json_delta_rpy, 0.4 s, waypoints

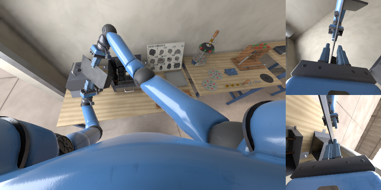R 578 282 457, -27 63 -72, -53 53 66, 3. L 519 340 362, 43 -44 79, 56 -56 -61, 25. Base. Camera 97 -3 905, 48 -3 -88, -6 -100 0

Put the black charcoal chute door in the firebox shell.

{"right": {"position": {"x": -10.4, "y": -14.5, "z": -21.9}, "rotation": {"roll": -2.2, "pitch": -3.8, "yaw": 5.1}, "grip": 0.00}, "left": {"position": {"x": -9.2, "y": 8.7, "z": 6.3}, "rotation": {"roll": -0.4, "pitch": -0.5, "yaw": 0.2}}, "base": {"forward": 0.7, "left": -0.3, "turn_left": 0.0}}
